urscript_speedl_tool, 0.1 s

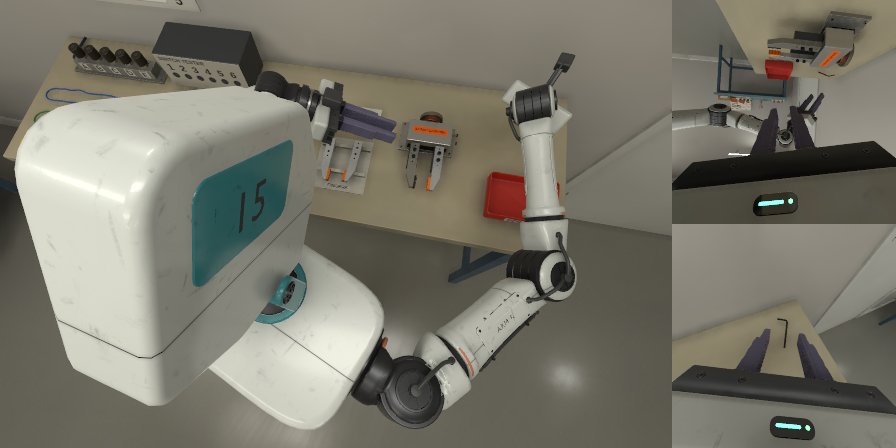R 442 714 498, 48 73 48, 71 -1 -70, 51. L 71 626 398, 92 35 -16, 9 20 98, 23. Base. Camera 846, -7 95 29, 100 7 0

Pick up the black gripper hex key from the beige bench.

speedl(in_tool([-0.058, 0.038, 0.195, 0.00, 0.00, 0.00]), a=5) # right
rq_move(153) # right
speedl(in_tool([-0.095, -0.056, 0.188, 0.05, -0.05, 0.75]), a=5) # left
rq_move(209) # left
set_base([0.000, 0.000, 0.00])
